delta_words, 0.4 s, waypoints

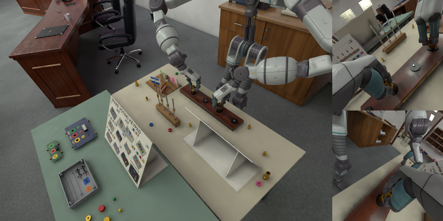R 69 932 1063, -1 100 0, 79 1 -61, 9, tips 21 41 152, 33 69 154, 8 70 154. L 217 935 866, 0 100 0, 93 0 37, 8, tips 21 -42 153, 33 -70 154, 8 -71 153. Base. Camera 1017, -10 73 68, 99 14 0

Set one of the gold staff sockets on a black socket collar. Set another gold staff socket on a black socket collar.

R down 4 close 9t499515496i499493497m500494497 L right 1 close 8t500485496i499507497m500508497 B500500500
